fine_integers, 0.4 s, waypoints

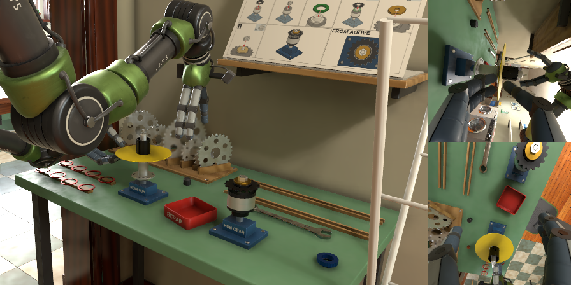R 583 12 200, 0 0 -100, -79 -61 0, 126, tips 0 -75 146, 12 74 147, -12 74 147. L 482 196 107, 56 -82 -13, 7 -11 99, 11, tips 0 14 145, 12 -13 146, -12 -13 146. Base. Camera 50 -757 435, 58 76 -28, 80 -60 5
58331,1210,20045,28206,-13795,-26,12610,0,-7486,14558,1152,7366,14673,-1152,7366,14673,48203,19555,10723,16454,5121,4503,1066,0,1448,14489,1152,-1329,14631,-1151,-1327,14625,0,0,0

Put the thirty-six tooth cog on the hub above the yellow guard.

58315,1203,20053,28197,-13791,-31,12610,0,-7483,14560,1151,7361,14675,-1152,7361,14675,47182,21851,11392,16709,4991,4705,1587,0,1752,14489,1152,-1557,14631,-1151,-1552,14625,11,12,1
